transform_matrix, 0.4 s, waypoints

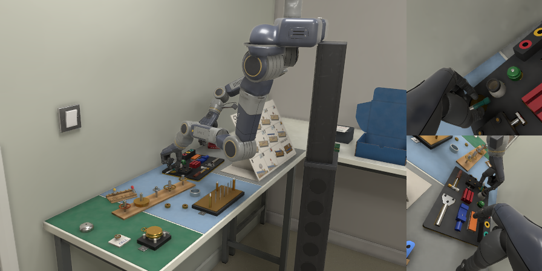R 426 -283 89, 0 0 -100, 29 96 0, 95, tips 15 -8 124, 24 102 125, 6 102 125, -10 40 66, -21 39 59. L 507 -32 24, -1 -4 -100, -97 24 0, 8, tips 16 -31 125, 16 -63 126, 7 -43 74, -10 -41 66, -21 -39 60. Base. Camera -159 1393 666, 33 -90 -30, -94 -35 2
right matrix: -0.957 0.290 0.004 0.426 0.290 0.957 0.000 -0.283 -0.004 0.001 -1.000 0.089; gripper: 0.095; thumb: 0.015 -0.008 0.124; index: 0.024 0.102 0.125; middle: 0.006 0.102 0.125; ring: -0.010 0.040 0.066; little: -0.021 0.039 0.059
left matrix: -0.239 -0.971 -0.009 0.507 -0.970 0.239 -0.043 -0.032 0.044 -0.001 -0.999 0.024; gripper: 0.008; thumb: 0.016 -0.031 0.125; index: 0.016 -0.063 0.126; middle: 0.007 -0.043 0.074; ring: -0.010 -0.041 0.066; little: -0.021 -0.039 0.060
base: 0.000 0.000 0.000

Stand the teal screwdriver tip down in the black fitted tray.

right matrix: -0.957 0.290 0.004 0.426 0.290 0.957 -0.001 -0.282 -0.004 0.000 -1.000 0.089
left matrix: -0.277 -0.958 0.079 0.507 -0.925 0.288 0.249 -0.032 -0.261 -0.004 -0.965 0.024; gripper: 0.011; thumb: 0.015 -0.028 0.125; index: 0.015 -0.063 0.126; middle: 0.006 -0.044 0.074; little: -0.021 -0.040 0.059
